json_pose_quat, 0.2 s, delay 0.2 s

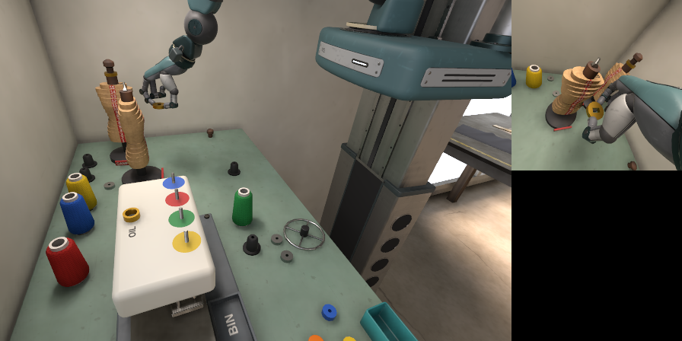R 509 -209 219, 8 12 -99, 79 -62 -1, 17, tips 17 23 107, 17 68 108, 6 44 67. Base. Camera 465 510 478, -27 -79 -54, -96 28 7
{"arm": {"position": [0.509, -0.209, 0.219], "rotation": [0.035, -0.898, -0.435, -0.061], "gripper": 0.017, "thumb": [0.017, 0.023, 0.107], "index": [0.017, 0.068, 0.108], "middle": [0.006, 0.044, 0.067]}, "base": [0.000, 0.000, 0.000]}

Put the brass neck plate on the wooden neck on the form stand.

{"arm": {"position": [0.576, -0.201, 0.305], "rotation": [0.042, -0.888, -0.454, -0.070], "gripper": 0.014, "thumb": [0.017, 0.025, 0.105], "index": [0.017, 0.065, 0.106], "middle": [0.006, 0.045, 0.064]}}
